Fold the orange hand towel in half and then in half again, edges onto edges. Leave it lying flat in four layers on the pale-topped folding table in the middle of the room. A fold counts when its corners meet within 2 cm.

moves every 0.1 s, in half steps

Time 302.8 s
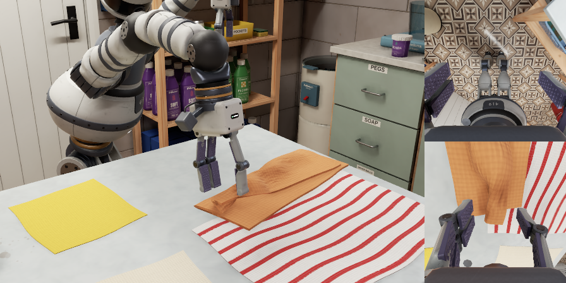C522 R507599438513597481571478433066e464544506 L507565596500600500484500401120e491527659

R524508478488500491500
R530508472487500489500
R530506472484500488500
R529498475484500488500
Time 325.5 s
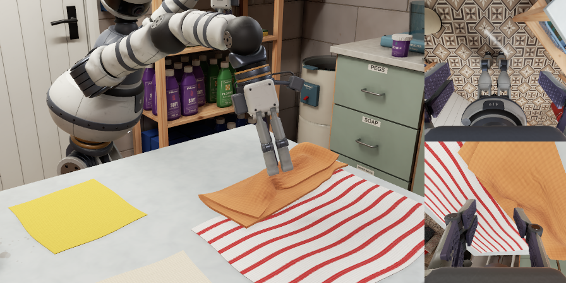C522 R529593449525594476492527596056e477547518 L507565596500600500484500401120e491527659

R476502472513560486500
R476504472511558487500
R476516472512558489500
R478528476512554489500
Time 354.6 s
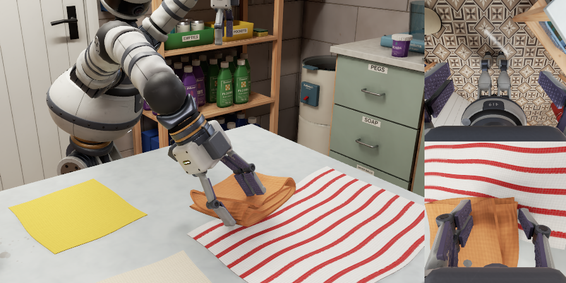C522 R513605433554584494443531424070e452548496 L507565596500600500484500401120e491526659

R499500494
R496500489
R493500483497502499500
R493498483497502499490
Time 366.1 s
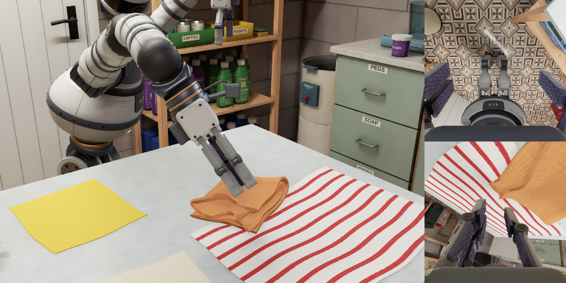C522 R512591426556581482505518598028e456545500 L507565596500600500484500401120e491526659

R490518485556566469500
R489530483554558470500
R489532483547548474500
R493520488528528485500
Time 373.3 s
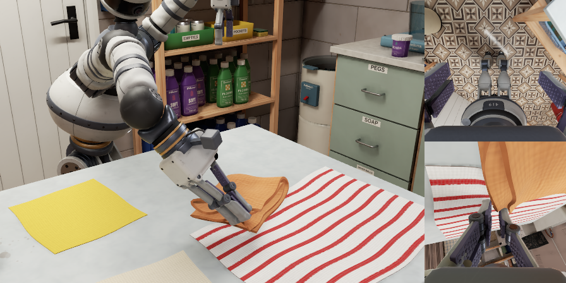C522 R512603424567573487548470582005e453552495 L507565596500600500484500401120e491526659

R504494507500500500495
R502498504
hold
hold
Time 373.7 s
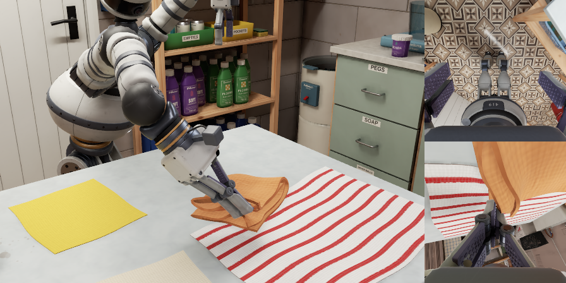C522 R512602425567573487548470583000e454550496 L507565596500600500484500401120e491526659

hold
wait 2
R496500493
R492498486499500498500
R489496481496502497500
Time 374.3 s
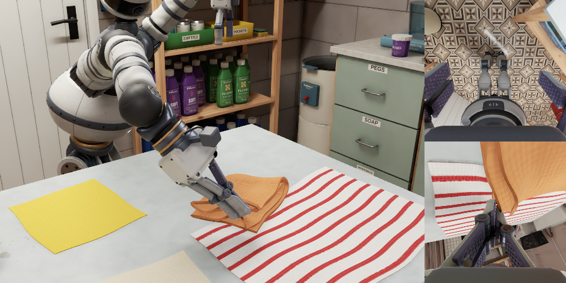C522 R511602423567573487548470583000e453552495 L507565596500600500484500401120e491526659

R490492478494502497540
R491484480494502497540
R491476484494502497540
R497464495494502501540
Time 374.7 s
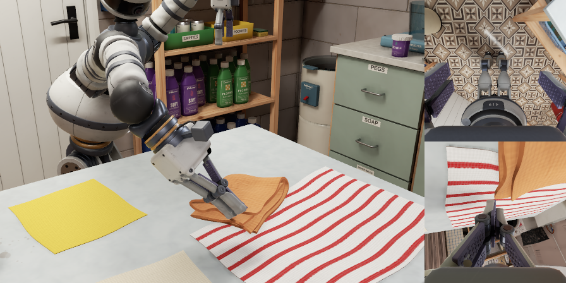C522 R509599419569571483548473583000e451552494 L507565596500600500484500401120e491526659

R501460506493500508540
R507468517494500517540
R507484521493498524500e538484532
R509492525491498530500e542488531
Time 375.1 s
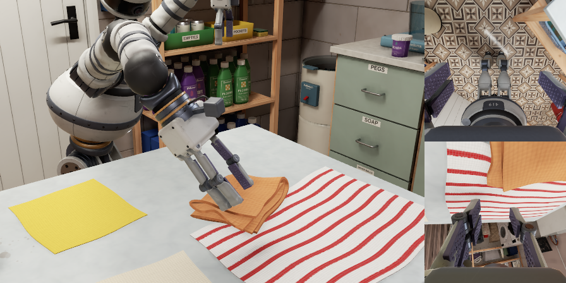C522 R510592423558579479551485585044e455547498 L507565596500600500484500401120e491526659

R509494525491498530500e538490532
R507494521490498528500
R505496518493498524500
R504498511496498514500
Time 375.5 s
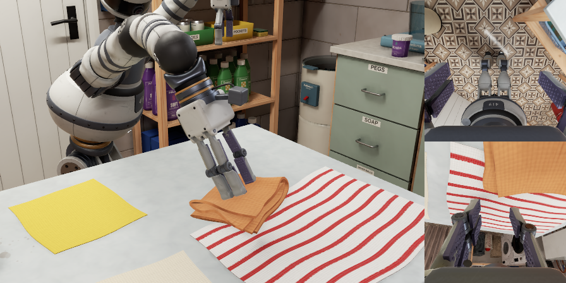C522 R512591427543587475551499586044e463546504 L507565596500600500484500401120e491526659

hold
R498500501500500500500
hold
hold
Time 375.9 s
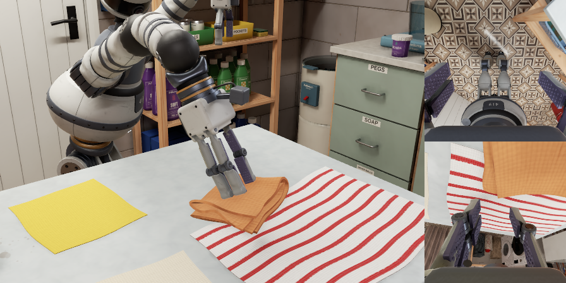C522 R512591427542587475551500586044e463545505 L507565596500600500484500401120e491526659

R511512508498498508515
R520524516494496515500
R525532521494496517500
R523534521494496517500
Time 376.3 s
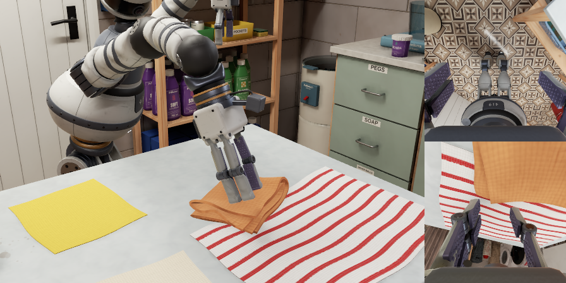C522 R516596430534590472549508587051e468547507 L507565596500600500484500401120e491526659

R515532515496496514500
R509528509499498510500
R504522503
R501518502502500504500
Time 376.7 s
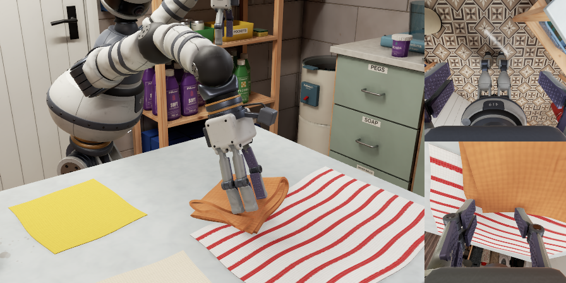C522 R518602432528592472547512587059e472550509 L507565596500600500484500401120e491526659

R500512500
hold
hold
hold
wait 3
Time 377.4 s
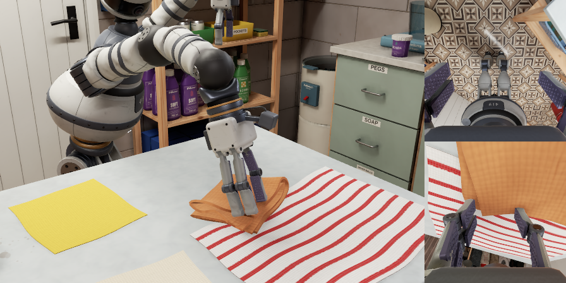C522 R518603432528592473547512588059e472552509 L507565596500600500484500401120e491526659

R500500500502500499500
R499502498503500501500
R499504498
hold
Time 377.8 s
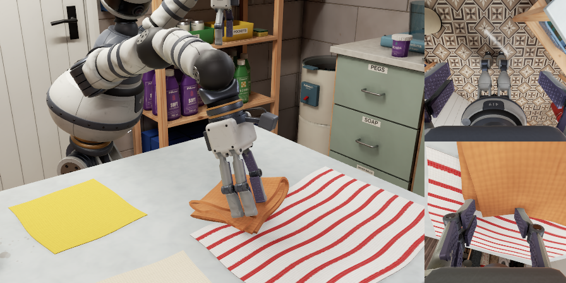C522 R517603432527593474547511588059e471553507 L507565596500600500484500401120e491526659

R500502500
R500504500
hold
R500504500
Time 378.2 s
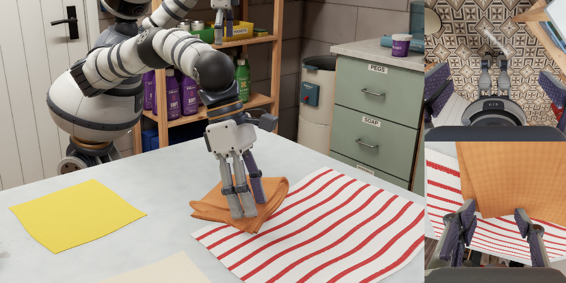C522 R517604432527592474547511588059e471553507 L507565596500600500484500401120e491526659

hold
hold
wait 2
R500502500501498502494
R500504500501498502488
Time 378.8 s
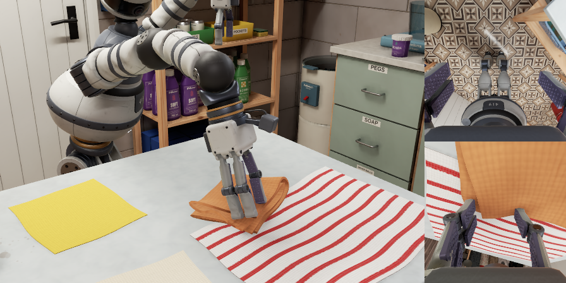C522 R517604432527593474546511588059e471553507 L507565596500600500484500401120e491526659

R501504502501500502500
R501502506498500501481
R504500507496500502500
R505500509495502503490
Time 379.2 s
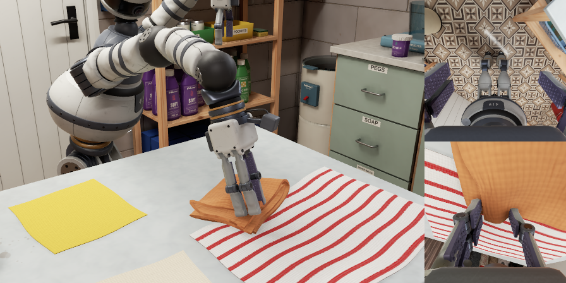C522 R518604433526593473546513588041e472552509 L507565596500600500484500401120e491526659

R504502507491502505490
R505500509489502506490
R506500511489502506490
R506502511488502507500
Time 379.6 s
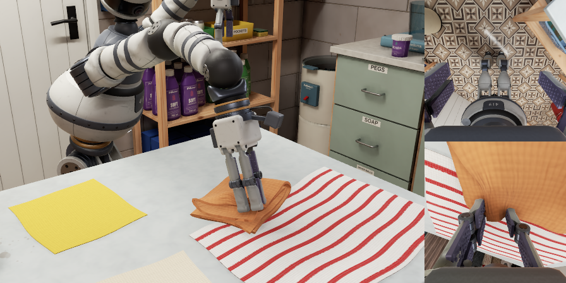C522 R519604435523592467547519586031e476550515 L507565596500600500484500401120e491526659

R508502510488504507490
R508502511488504507490
R508500514491502505490
R508498514
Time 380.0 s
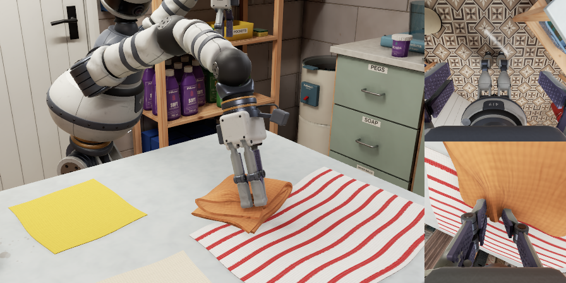C522 R520604438518589459548529583021e480549522 L507565596500600500484500401120e491526659

R505498509500500500490
R502500504502500499490
R500500500502500499490
R500500500500500500490
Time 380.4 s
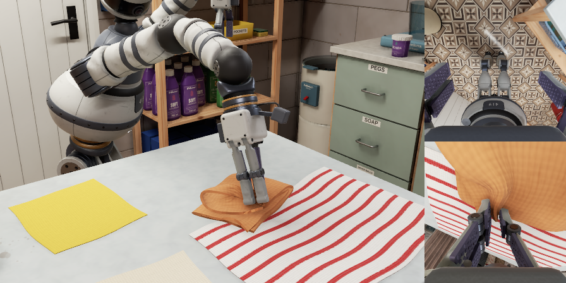C522 R521604439518589459548528583011e481548523 L507565596500600500484500401120e491526659

R502500499500500500494
R502502499500500500495
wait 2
R500500500
hold
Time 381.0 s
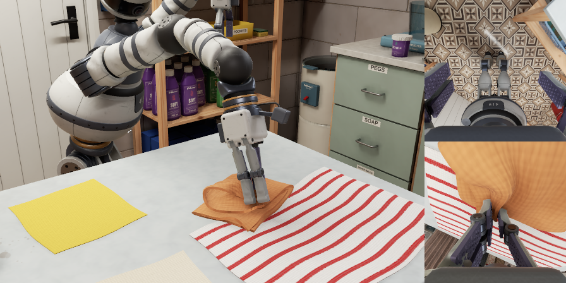C522 R521604439518589459547528583007e481548523 L507565596500600500484500401120e491526659

R502494499498504505500
R504486500496510514500
R504484500495512516500
R502484499494510515500
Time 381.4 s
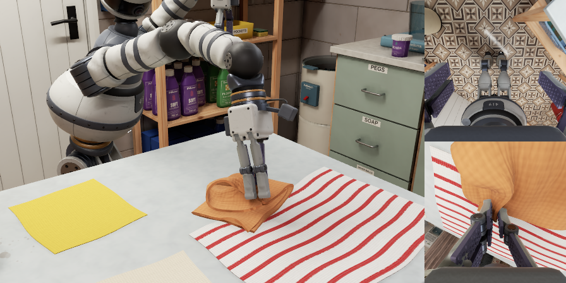C522 R521602439511590457549533581007e482552522 L507565596500600500484500401120e491526659

R500490500496506509500
R500496500
hold
hold
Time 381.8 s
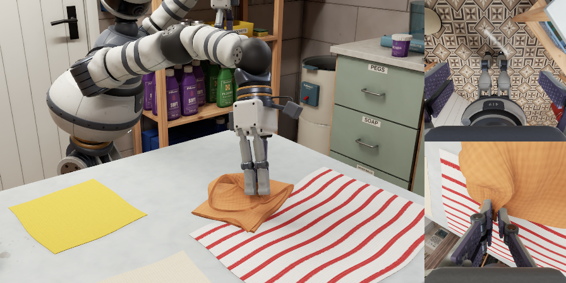C522 R521600438504589455550537578007e482553521 L507565596500600500484500401120e491526659

hold
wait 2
R501506497507498496500
R501512497511496492500
R500516496514494488500
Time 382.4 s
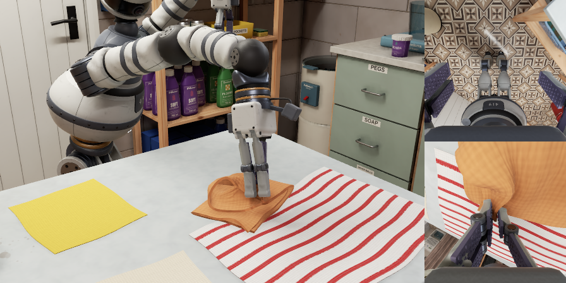C522 R521601438506590458550534580007e481553519 L507565596500600500484500401120e491526659

R500516496514494488500
R500516496514494488500
R499514498512494489508
R499510498508498493500
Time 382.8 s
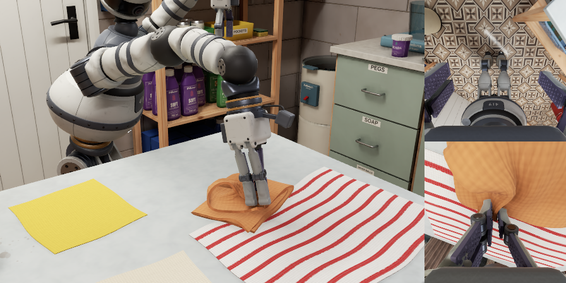C522 R521604437517593468549520585007e477553514 L507565596500600500484500401120e491526659

R501508497505498497516
R500506496507492492500
R495502491510484485516
R494502489509480484500
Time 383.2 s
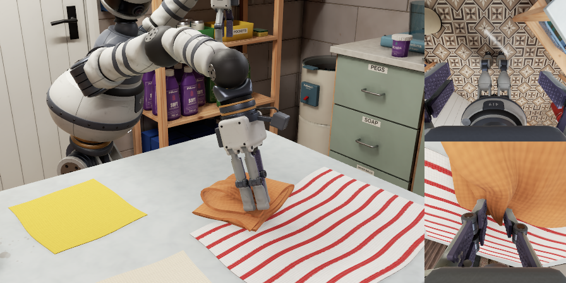C522 R521605436525593474545512589030e474552510 L507565596500600500484500401120e491526659

R494502489507480487509
R495502491501484490500
R497502490500486491509
R497502490500486491500
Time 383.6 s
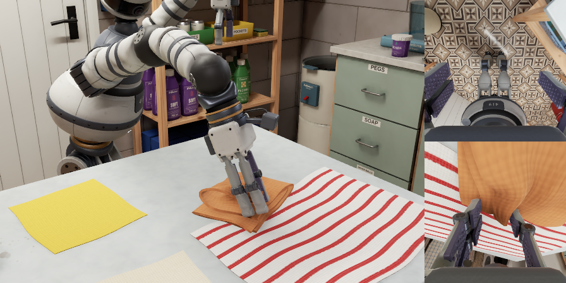C522 R520605435536591480534507594046e470552506 L507565596500600500484500401120e491526659

R497502490501488493500
R497500490499492494500
R497502490500496496500
R498502492499498498500
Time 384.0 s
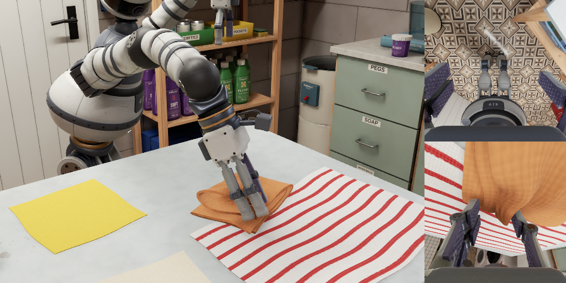C522 R519605433542589483528505596047e467552503 L507565596500600500484500401120e491526659

R498502496
hold
hold
R500502500500500500500
hold
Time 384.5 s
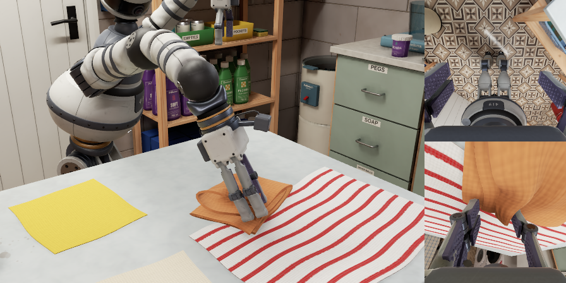C522 R519605432542589483527505596047e467552503 L507565596500600500484500401120e491526659

R500500500495506507500
R501498502490514515500
R502498504487518518500
R502498504486518519500
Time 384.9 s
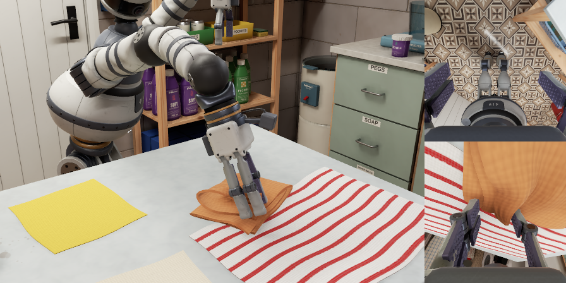C522 R519604433532591475534513593047e471551508 L507565596500600500484500401120e491526659

R502498504486520519500
R502500504486520519500
R502500504486518517500
R504500503487516514500
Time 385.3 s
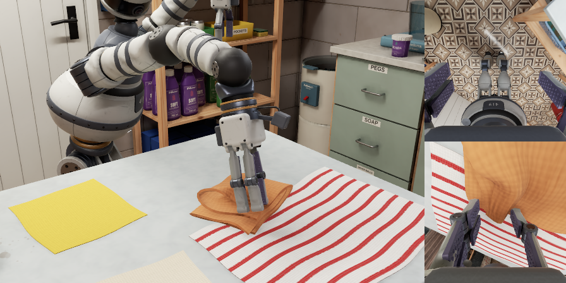C522 R519603434515591462544528585047e477553514 L507565596500600500484500401120e491526659

R503502501491510509500
R502502499
hold
hold
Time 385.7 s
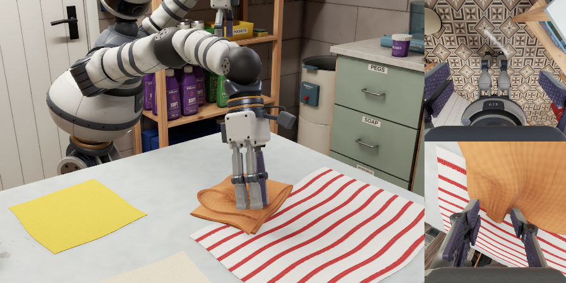C522 R519603434510590458547533582047e479554516 L507565596500600500484500401120e491526659

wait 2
R497500504502502499500
R493498508504506500491
R491500512509510500500
R490504515509512500481
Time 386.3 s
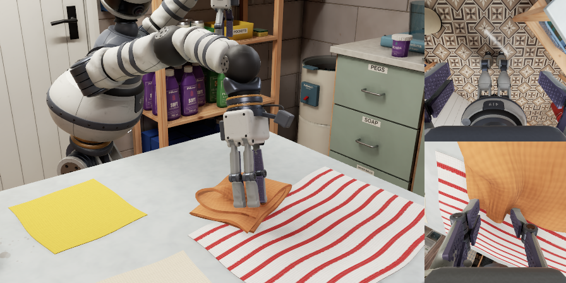C522 R518603435509592461551530581047e479553516 L507565596500600500484500401120e491526659

R493504513506508499500
R499500510504502500473
R501500506504500500500
R501500506503500501491
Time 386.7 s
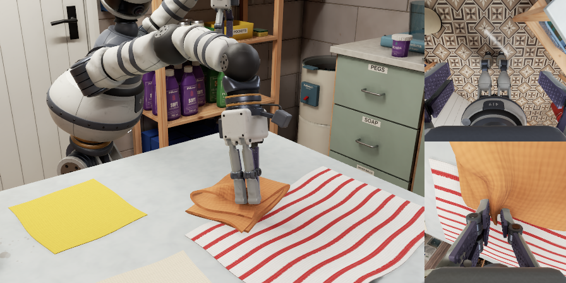C522 R518603438508593464553526580016e479553516 L507565596500600500484500401120e491526659

R503500510503500501492
R506500511500500500495
R504500507500500500495
hold
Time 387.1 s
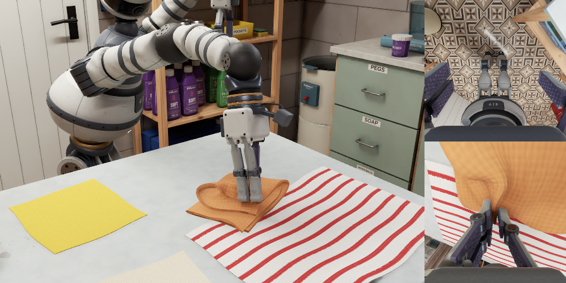C522 R518603439507593465553526580008e480552518 L507565596500600500484500401120e491526659

hold
hold
hold
R505494502492500507500
R511486503483498514500
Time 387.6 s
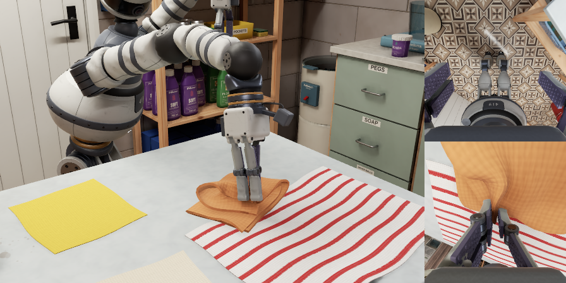C522 R519603440506593463553528580008e480552518 L507565596500600500484500401120e491526659

R515482506479496516500
R512482505480496518500
R511482503478498519500
R511484503480498518500
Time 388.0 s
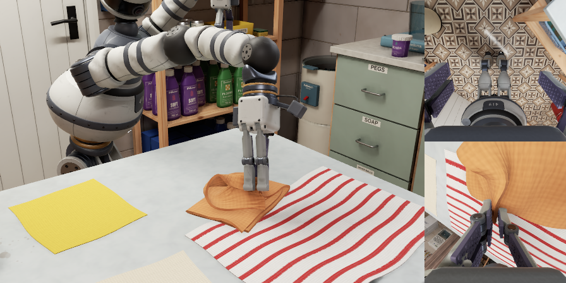C522 R521599441495586450546547576007e484555524 L507565596500600500484500401120e491526659

R506490503
R501498502496500502500
hold
R500500500498500501500
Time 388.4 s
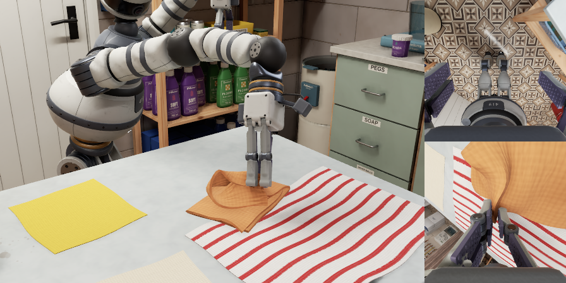C522 R522597441492583445544552573007e486556526 L507565596500600500484500401120e491526659

hold
hold
R503500501492500507500
R504500503483502511500
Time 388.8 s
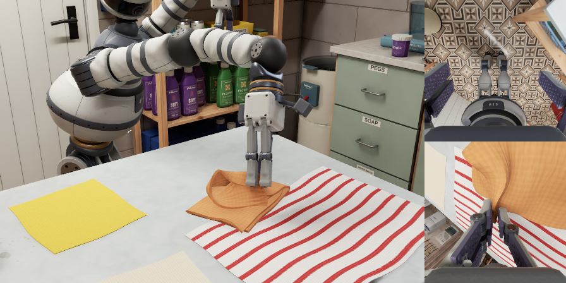C522 R522597441490582443542555572007e486557526 L507565596500600500484500401120e491526659

R504500503480504513500
R504502503480504513500
R504502503478502514500
R504502503478502514500
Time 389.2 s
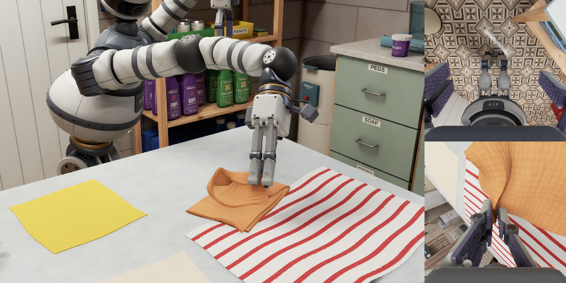C522 R523598442481571432538569562007e490562532 L507565596500600500484500401120e491526659

R504500503480504513500
R503500501482504512500
R503502501489502508500
hold
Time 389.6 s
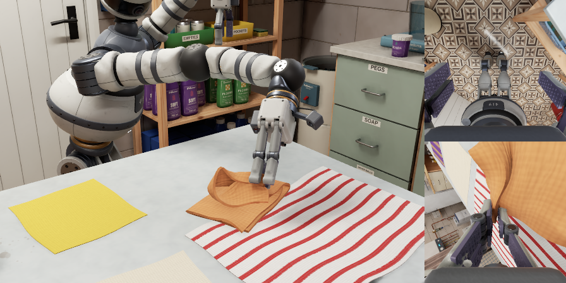C522 R524598442474560425532579552007e492567534 L507565596500600500484500401120e491526659

hold
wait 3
R500500500500500500515
hold
hold
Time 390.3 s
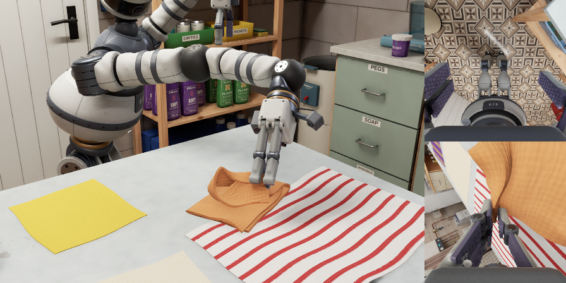C522 R524598442474561425532579552007e492567534 L507565596500600500484500401120e491526659

hold
hold
hold
hold
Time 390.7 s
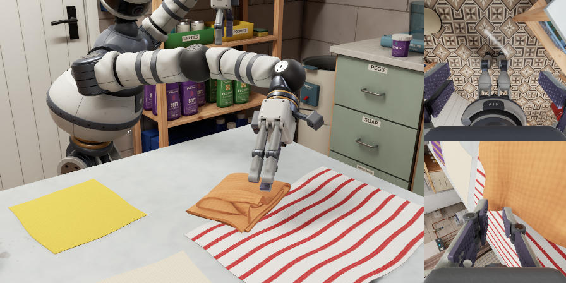C522 R524598442474561425532579552022e492567534 L507565596500600500484500401120e491526659

hold
hold
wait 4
R495490496510498492512
R490480490518496483500
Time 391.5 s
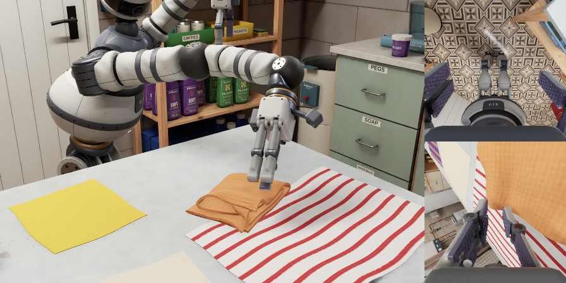C522 R524597442475563426534577554022e492566533 L507565596500600500484500401120e491526659

R485476485524496478500
R485480485524494478522e480454479
R487484484523494476500e479460478
R486486483522496474500
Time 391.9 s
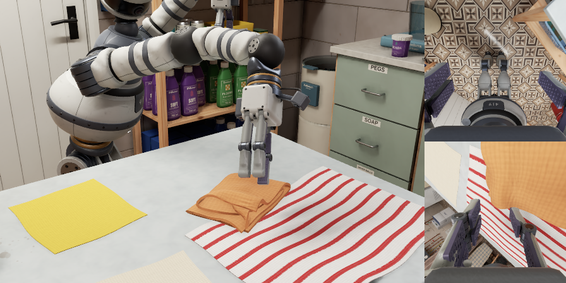C522 R521593439490578438543560568044e487556529 L507565596500600500484500401120e491526659

R486490483522494474500
R485496481521494475500
R487498480520494473500
R485498481520494473500
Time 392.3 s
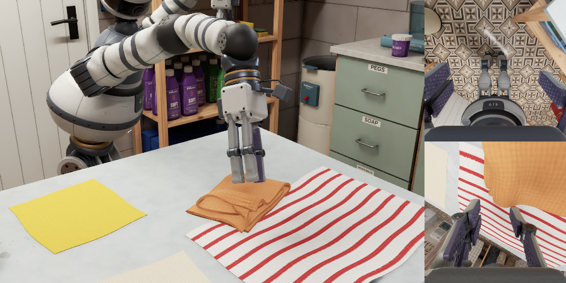C522 R517591434511587452550537578044e480548522 L507565596500600500484500401120e491526659

R482498480520494473500
R484498479520496473500
R487498480520496473500
R485498481520494473500
